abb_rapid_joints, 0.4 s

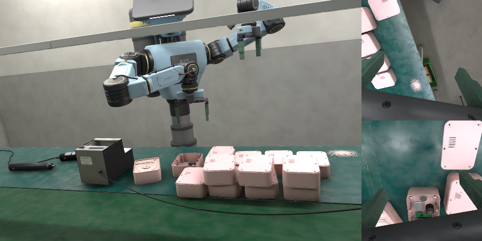R joints 74 33 -81 129 80 -99 125, 305 -95 163, 0 -1 -100, 53 85 -1, 110. L joints 121 47 -91 114 -62 101 -96, 354 194 395, 0 0 -100, -25 97 0, 110. Torso joints 270. Camera 1369 -677 475, -87 43 -25, 47 88 -11
T_ROB_R: MoveAbsJ [73.7,33.1,-80.9,128.6,79.5,-98.8,125.5], vmax, fine, tool0;
T_ROB_R: g_MoveTo 110.0;
T_ROB_L: MoveAbsJ [120.7,47.2,-90.7,113.7,-61.9,100.9,-96.4], vmax, fine, tool0;
T_ROB_L: g_MoveTo 110.0;
Set_torso [270.2];

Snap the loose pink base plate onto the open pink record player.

T_ROB_R: MoveAbsJ [68.6,19.2,-85.6,115.0,70.1,-95.9,134.6], vmax, fine, tool0;
T_ROB_L: MoveAbsJ [120.7,47.8,-90.6,113.9,-61.9,101.5,-96.7], vmax, fine, tool0;
